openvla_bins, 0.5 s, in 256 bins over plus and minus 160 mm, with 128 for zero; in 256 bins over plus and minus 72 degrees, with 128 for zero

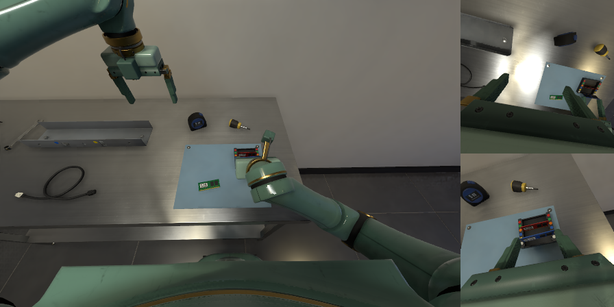R 67 20 498, -3 -17 98, 100 -3 3, 69. L -217 -154 429, 0 58 81, 100 -1 1, 110. Camera 477, 0 -58 -81

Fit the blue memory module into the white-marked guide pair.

128 131 132 128 128 128 151 128 128 128 128 128 128 255
